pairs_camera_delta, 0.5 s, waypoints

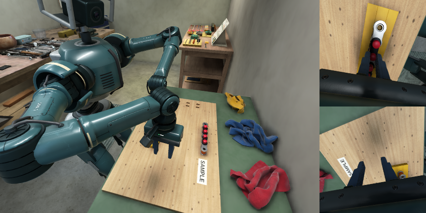R 12 153 545, 0 80 60, -94 -21 27, 40. L -11 76 769, -1 80 60, -94 -21 27, 15. Base. Camera 1444, 1 -81 -59

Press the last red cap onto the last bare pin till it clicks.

R: position x=+0 y=+0 z=+0 rotation rx=-0.3 ry=-0.2 rz=+0.3 | L: position x=+0 y=+1 z=+0 rotation rx=-0.2 ry=-0.3 rz=+0.0 grip=+15 | base forward=-1 left=+0 turn_left=+0.0
